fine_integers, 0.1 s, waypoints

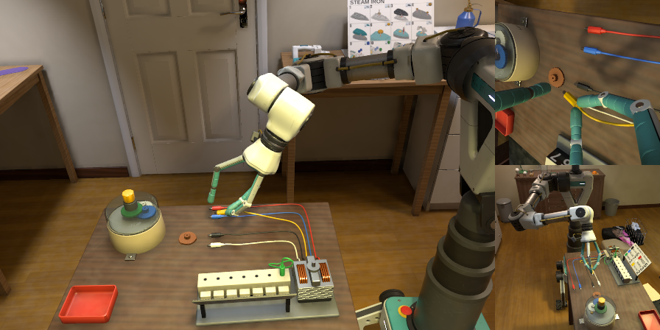R 616 28 86, 52 8 -85, -84 25 -48, 28, tips 0 -47 200, 7 2 196, -7 2 196. Camera 506 773 719, 6 -83 -56, -100 -5 -4
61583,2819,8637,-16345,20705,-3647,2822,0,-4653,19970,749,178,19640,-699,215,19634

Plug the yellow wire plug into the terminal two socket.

59840,5324,10631,-14166,23646,-550,1261,0,-4658,19966,-90,121,19371,177,135,19356
